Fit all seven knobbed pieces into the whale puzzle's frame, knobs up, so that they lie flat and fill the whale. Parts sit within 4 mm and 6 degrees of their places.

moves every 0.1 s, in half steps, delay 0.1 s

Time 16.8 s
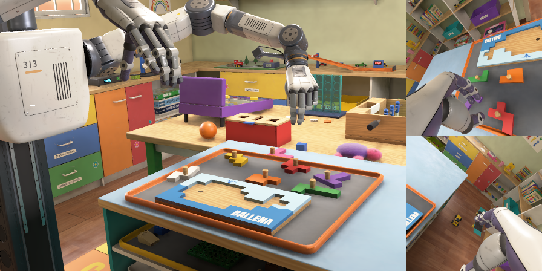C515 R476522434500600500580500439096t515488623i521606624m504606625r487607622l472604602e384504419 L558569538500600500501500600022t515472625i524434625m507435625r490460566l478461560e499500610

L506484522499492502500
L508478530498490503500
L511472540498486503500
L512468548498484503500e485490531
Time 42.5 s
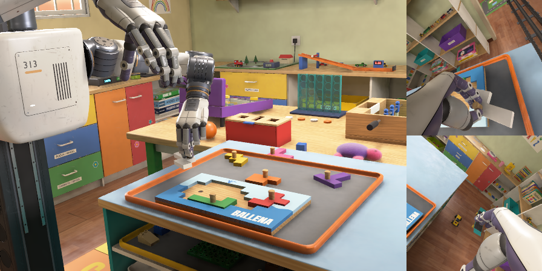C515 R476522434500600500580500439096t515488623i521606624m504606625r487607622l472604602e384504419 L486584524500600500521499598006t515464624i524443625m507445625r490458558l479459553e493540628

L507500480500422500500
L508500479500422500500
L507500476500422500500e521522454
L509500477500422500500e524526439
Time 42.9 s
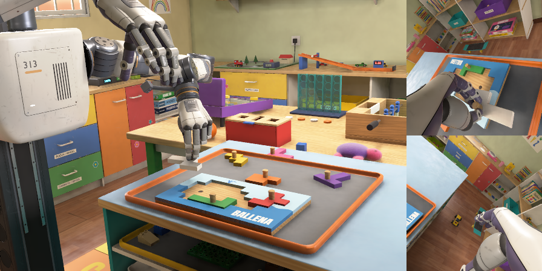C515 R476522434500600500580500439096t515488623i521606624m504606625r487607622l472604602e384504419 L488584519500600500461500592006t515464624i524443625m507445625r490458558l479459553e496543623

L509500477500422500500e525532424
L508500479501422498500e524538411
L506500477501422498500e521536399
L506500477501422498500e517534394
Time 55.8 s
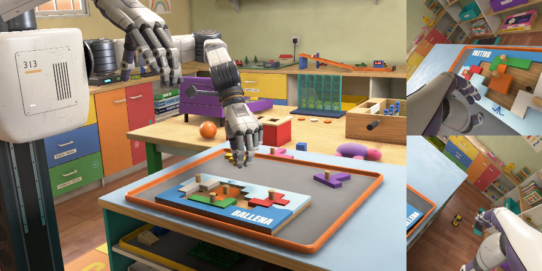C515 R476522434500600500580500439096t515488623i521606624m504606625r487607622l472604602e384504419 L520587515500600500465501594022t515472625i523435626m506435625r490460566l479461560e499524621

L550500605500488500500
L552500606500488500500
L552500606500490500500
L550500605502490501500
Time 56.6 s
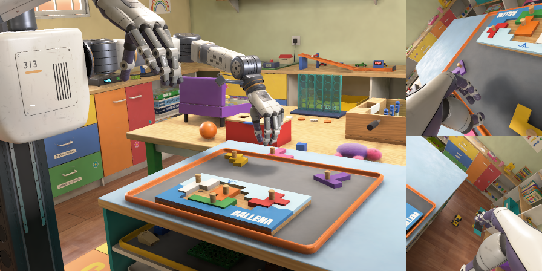C515 R476522434500600500580500439096t515488623i521606624m504606625r487607622l472604602e384504419 L539586555500600500452500588022t515472625i523435626m506435625r490460566l479461560e483526644

L528508560
L520516541501496498500
L511526525
L506532512500498500500
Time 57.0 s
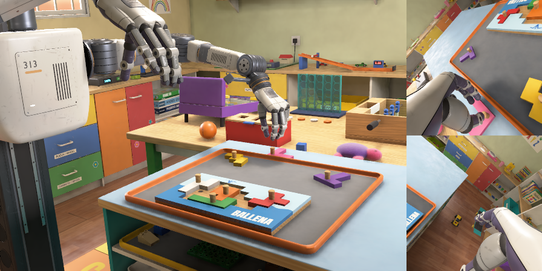C515 R476522434500600500580500439096t515488623i521606624m504606625r487607622l472604602e384504419 L546589569500600500447500585022t515472625i523435626m506435625r490460566l479461560e478526648

L504528505
hold
hold
hold
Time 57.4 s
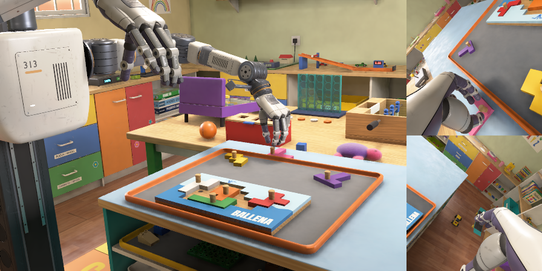C515 R476522434500600500580500439096t515488623i521606624m504606625r487607622l472604602e384504419 L547593571500600500447500585022t515472625i523435626m506435625r490460566l479461560e479526648

L498510499
L500520500t500499500i500501500
L500528500t501494499i500503499m500501500r500500499l500500499
L501526498t500495500i500506500m500504501r499500500l501500500
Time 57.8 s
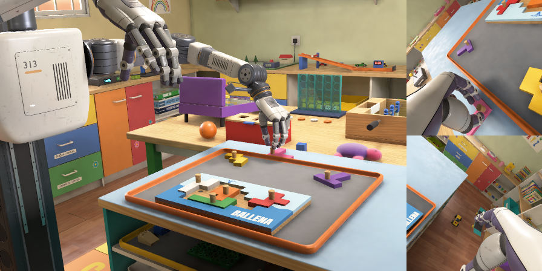C515 R476522434500600500580500439096t515488623i521606624m504606625r487607622l472604602e384504419 L547596570500600500447500585021t515471625i523436626m506435625r490460566l479461560e479526648

L500522500t500495500
L500514500t500497500i500505500m500505500r500500501
Lt500496500i500506500m500506500
L500502500t500496500i500506500m500506500
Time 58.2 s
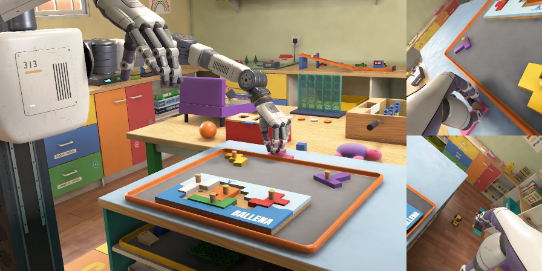C515 R476522434500600500580500439096t515488623i521606624m504606625r487607622l472604602e384504419 L547599570500600500447500585009t515465624i523442626m506440626r490460566l479461560e480527647

Lt500501500i500501500m500506500
Lt500496499i500503499m500502499
Lt501492497i499503498m500502498r500500497l500500498
Lt501493498m500500498
Lt500493498i499503499m500503498r500500497l500500497
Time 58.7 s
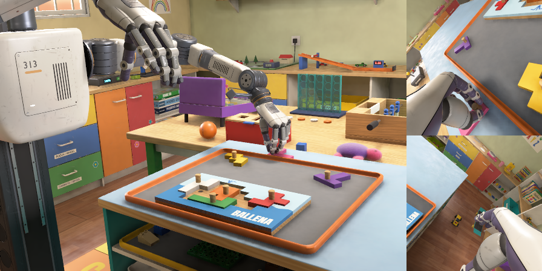C515 R476522434500600500580500439096t515488623i521606624m504606625r487607622l472604602e384504419 L547599570500600500447500585006t515465625i524445626m506443626r490460565l479461559e480527647

L500494500r500500497
L500482500l500499498
L500460497500502500500
L496438492500504500500t501494499r500499499l500499498
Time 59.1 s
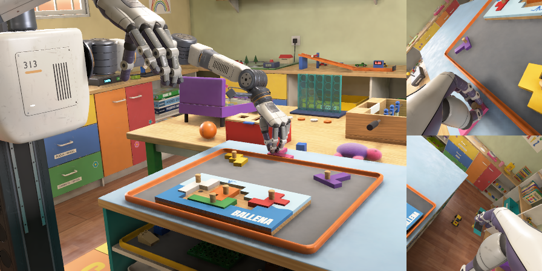C515 R476522434500600500580500439096t515488623i521606624m504606625r487607622l472604602e384504419 L547597570500600500447500585005t515464624i524445626m507442625r490460561l479460556e479527647

L487432481500512500500r500499499
L476446465500526500500
L463464442500542500500t501493498i500504499r500499499
Re500500500 L451482421502554501500e534492466
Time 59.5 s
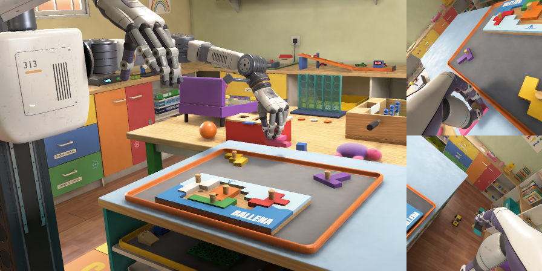C515 R476522434500600500580500439096t515488623i521606624m504606625r487607622l472604602e384504419 L543585565500600500458501591005t515464625i524445626m507442625r490459560l478459554e480526646

L442492409502564501500i499504499e544490453
L440496405500566500500m500504499e548492446
L437500403499568502500t502493498m500505499r500500499e549496435
L437500403499568502500l500500499
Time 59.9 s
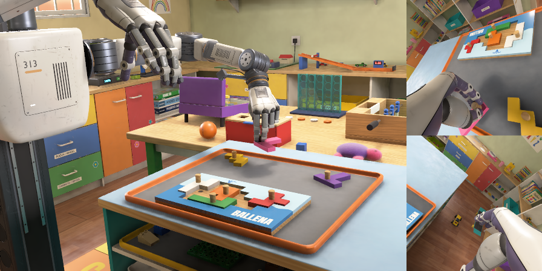C515 R476522434500600500580500439096t515488623i521606624m504606625r487607622l472604602e384504419 L531584547500600500501500600005t515464625i524445626m507442626r490458560l478459554e490524636

L438500404500568500500m499505498
L437500406500566500500
L437500406499566502500e547502403
L438500404499566502500e544500394
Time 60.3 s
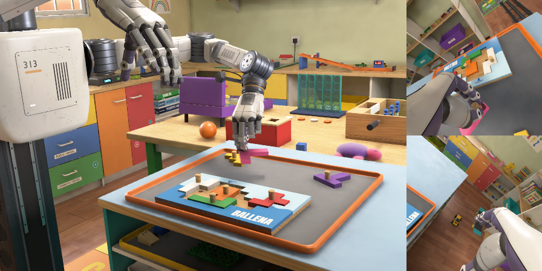C515 R476522434500600500580500439096t515488623i521606624m504606625r487607622l472604602e384504419 L519584528500600500547500588004t516464625i524445626m506443626r490458559l478459553e500525618

L443500412500562500500e535500392
L452502426500552500500
L464508444500540500500
L477518464500526500500
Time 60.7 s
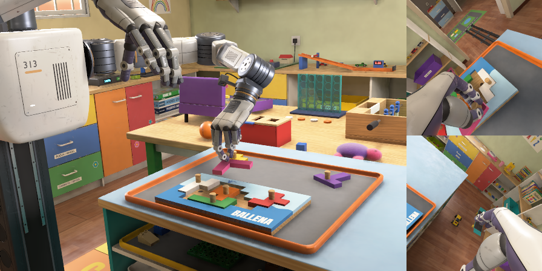C515 R476522434500600500580500439096t515488623i521606624m504606625r487607622l472604602e384504419 L508584511500600500578500562004t516464625i524445626m506443626r490458559l478459553e506526598

L486526478500514500500
L493534490500506500500
L498530496
L500516500
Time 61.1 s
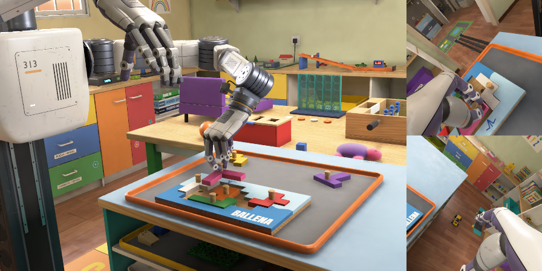C515 R476522434500600500580500439096t515488623i521606624m504606625r487607622l472604602e384504419 L505590507500600501584500554004t516464625i524445626m506443626r490458559l478459553e506529594

L500504500498500499500
Lt500493498i499504498m500504498r499499499
hold
L502500501499502502500
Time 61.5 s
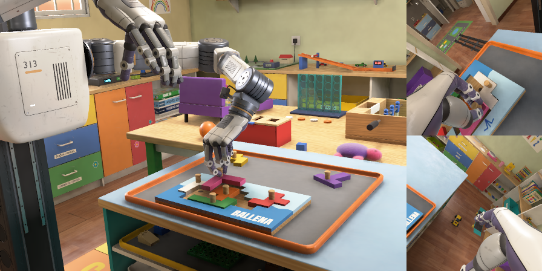C515 R476522434500600500580500439096t515488623i521606624m504606625r487607622l472604602e384504419 L505591507500600500584500554004t515464625i524445626m506443626r490458558l478459553e506529594

L502500501495506504500
L503500502489508505500
L502502501490506503500
L502504501
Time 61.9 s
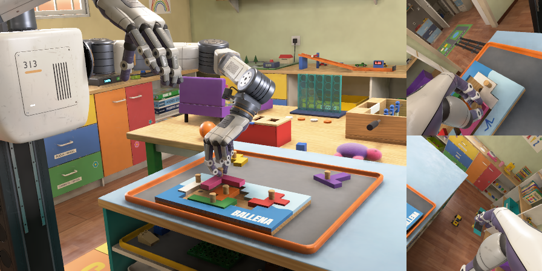C515 R476522434500600500580500439096t515488623i521606624m504606625r487607622l472604602e384504419 L505591507498600496586503552004t515464625i524445625m506443626r490458558l478459553e506530594

L500508500
L500512500
L500514500e501502496
L500514500e501500496
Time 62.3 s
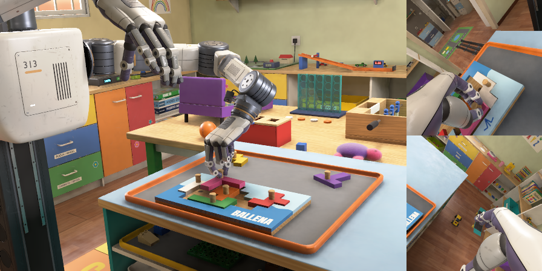C515 R476522434500600500580500439096t515488623i521606624m504606625r487607622l472604602e384504419 L505593507498600494586505550004t515464625i524445625m506443626r490458558l478459553e506531595

L500510500e502498494
hold
hold
hold
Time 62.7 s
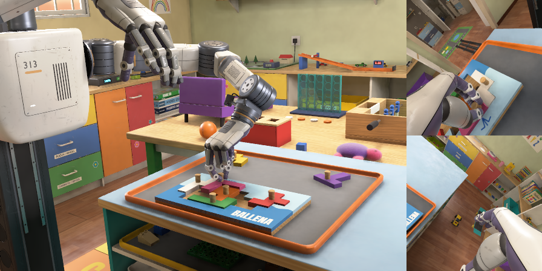C515 R476522434500600500580500439096t515488623i521606624m504606625r487607622l472604602e384504419 L505595507498600494586505550004t515464625i524445625m506443626r490458558l478459553e506531594

hold
L500502500500498500500
L500504500t500494498i499503499m500503499
L500506500500498500500t500498500i500501500m500501500
